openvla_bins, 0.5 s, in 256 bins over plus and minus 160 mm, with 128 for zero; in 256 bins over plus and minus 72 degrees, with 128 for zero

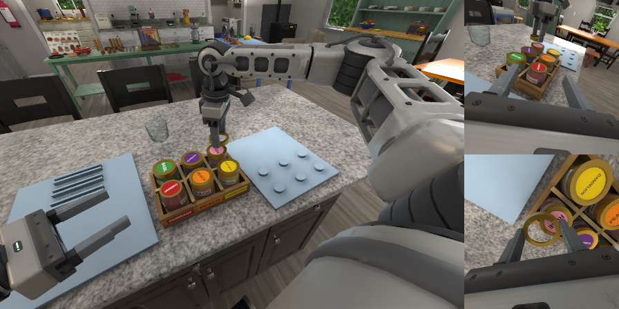R -38 -53 527, 0 75 67, -20 65 -73, 60. L -220 100 320, 63 -40 66, 77 42 -48, 77. Base. Head -35 42. Camera 426, 0 -75 -66

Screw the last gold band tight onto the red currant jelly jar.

101 156 97 128 100 103 107 128 128 128 128 128 128 178 128 128 128 128 128
